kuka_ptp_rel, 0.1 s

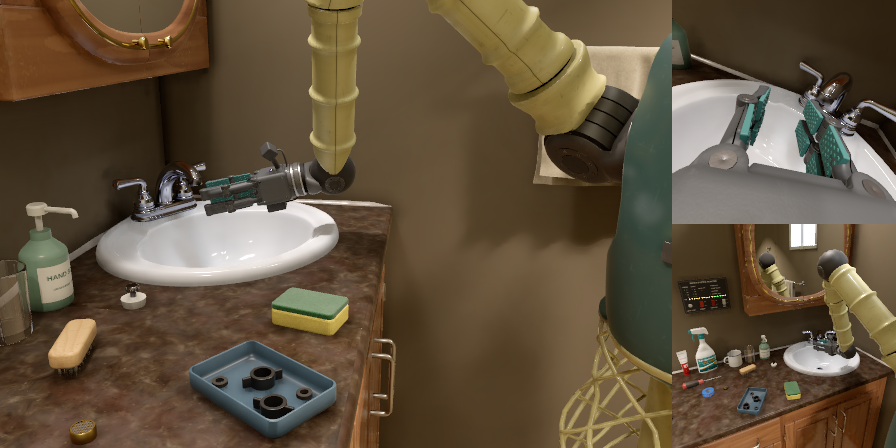R joints 138 19 -51 134 -18 79 23, 511 -722 89, 79 -58 -22, -59 -81 1, 46. Torso joints 509. Camera 1003 316 397, -57 -76 -31, -80 60 1

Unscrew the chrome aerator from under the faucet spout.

PTP_REL {A1 0.90, A2 2.39, A3 -2.46, A4 -1.19, A5 -4.90, A6 1.49, A7 2.33}
SET_torso({t1 0.9})
